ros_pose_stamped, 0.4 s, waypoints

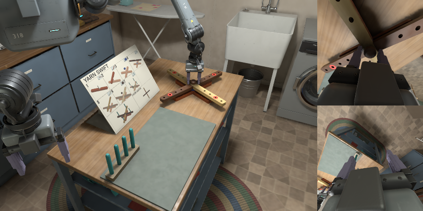R 660 -10 332, 0 0 -100, 0 -100 0, 94. L 99 700 73, 0 0 -100, 39 92 0, 48. Base. Camera 1119 132 789, -75 26 -61, 35 94 -3
right_pose: {position: {x: 0.6596, y: -0.0100, z: 0.3321}, orientation: {x: -1.000, y: 0.000, z: 0.000, w: 0.000}}
right_gripper: {position: 0.0940}
left_pose: {position: {x: 0.0987, y: 0.7003, z: 0.0725}, orientation: {x: 0.201, y: 0.980, z: -0.002, w: 0.001}}
left_gripper: {position: 0.0475}
base: {forward: 0.0000, left: 0.0000, turn_left: 0.000}

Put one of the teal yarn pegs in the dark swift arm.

right_pose: {position: {x: 0.6596, y: -0.0101, z: 0.3321}, orientation: {x: -1.000, y: 0.000, z: 0.000, w: 0.000}}
left_pose: {position: {x: 0.0991, y: 0.6997, z: 0.0907}, orientation: {x: 0.206, y: 0.979, z: -0.002, w: -0.002}}
base: {forward: -0.0001, left: 0.0000, turn_left: 0.000}
